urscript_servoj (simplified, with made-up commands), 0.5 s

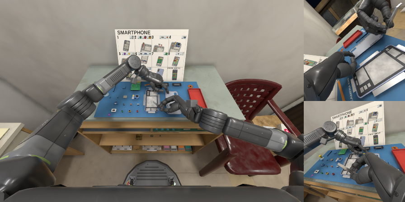R joints 41 56 -62 140 19 -50 110, 374 -52 70, 10 78 -62, 99 -10 3, 3, tips 14 37 124, 23 55 125, 6 55 126, -10 43 56, -22 41 51. L joints 67 13 -60 63 95 -71 -58, 529 -37 15, -1 -16 -99, 9 98 -16, 0, tips 32 -78 94, 29 -110 121, 5 -40 64, -10 -37 59, -22 -37 55. Torso joints 292. Base. Head 0 50. Camera 88 -2 495, 61 0 -79, 0 -100 0
right: servoj([0.7122, 0.9814, -1.0873, 2.4363, 0.3251, -0.8687, 1.9263])
right: rq_move(248)
right: set_thumb([0.014, 0.037, 0.124])
right: set_index([0.023, 0.055, 0.125])
right: set_middle([0.006, 0.055, 0.126])
right: set_ring([-0.010, 0.043, 0.056])
right: set_little([-0.022, 0.041, 0.051])
left: servoj([1.1671, 0.2313, -1.0511, 1.1043, 1.6609, -1.2383, -1.0096])
left: rq_move(255)
left: set_thumb([0.032, -0.078, 0.094])
left: set_index([0.029, -0.110, 0.121])
left: set_middle([0.005, -0.040, 0.064])
left: set_ring([-0.010, -0.037, 0.059])
left: set_little([-0.022, -0.037, 0.055])
set_torso([0.292])
set_base([0.000, 0.000, 0.0000])
set_head([-0.0017, 0.8744])

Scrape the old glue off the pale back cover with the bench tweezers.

right: servoj([0.8227, 0.9208, -1.0930, 2.2515, 0.4760, -0.7904, 1.8207])
right: rq_move(255)
right: set_thumb([0.016, 0.053, 0.118])
right: set_index([0.022, 0.047, 0.122])
right: set_middle([0.006, 0.047, 0.121])
right: set_ring([-0.011, 0.043, 0.056])
right: set_little([-0.021, 0.041, 0.051])
left: servoj([1.1690, 0.2296, -1.0612, 1.1038, 1.6489, -1.2399, -1.0041])
left: set_thumb([0.033, -0.078, 0.094])
left: set_index([0.028, -0.103, 0.123])
left: set_ring([-0.010, -0.038, 0.059])
set_head([-0.0039, 0.8723])
